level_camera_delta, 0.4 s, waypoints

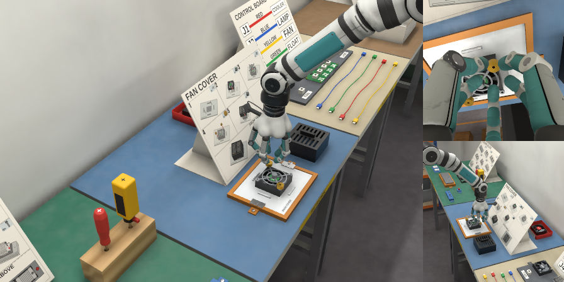R 164 841 1068, 0 100 0, 98 0 -19, 33, tips 0 -24 147, 23 -8 147, 14 20 146, -14 20 146, -23 -8 147. Base. Camera 922, 0 59 80, 100 1 0

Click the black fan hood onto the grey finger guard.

R500501500500500500503t500497502i504499502m502502502r498503502l495499501 B500500500
